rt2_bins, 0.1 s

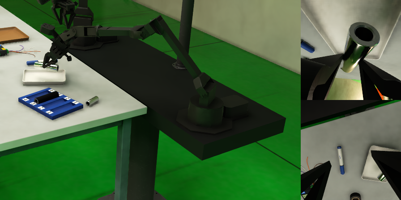R 296 -206 191, -2 1 -100, 0 100 1, 66. L 431 -97 71, 44 -48 -76, 72 69 -1, 27. Camera 1224 1661 837, -55 -72 -43, -81 58 7

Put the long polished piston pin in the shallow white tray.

0 128 128 128 128 128 128 0 129 129 120 127 127 128 189
